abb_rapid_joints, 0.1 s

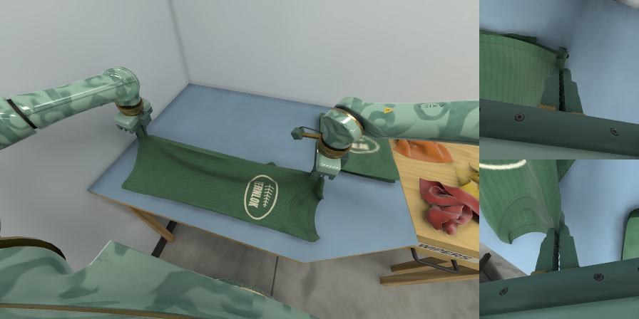R joints 106 23 -117 99 -108 78 -39, 471 -103 947, 4 -1 -100, 100 0 4, 4. L joints 68 69 -69 93 99 -104 -34, 474 493 945, 7 24 -97, 100 0 7, 3. Torso joints 354. Base. Head 17 52. Camera 133 22 1383, 59 18 -78, 30 -96 0
T_ROB_R: MoveAbsJ [106.0,23.5,-117.3,98.8,-108.5,77.7,-39.0], vmax, fine, tool0;
T_ROB_R: g_MoveTo 4.2;
T_ROB_L: MoveAbsJ [68.2,69.4,-69.4,92.9,98.5,-104.4,-33.5], vmax, fine, tool0;
T_ROB_L: g_MoveTo 3.3;
Set_torso [353.6];
Set_base [0.0,0.0,0.0];
Set_head [17.2,51.6];

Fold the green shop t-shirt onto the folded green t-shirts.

T_ROB_R: MoveAbsJ [102.1,20.8,-117.7,89.8,-107.4,75.9,-44.0], vmax, fine, tool0;
T_ROB_R: g_MoveTo 6.0;
T_ROB_L: MoveAbsJ [67.3,63.0,-69.6,83.9,94.5,-101.7,-37.2], vmax, fine, tool0;
T_ROB_L: g_MoveTo 0.0;
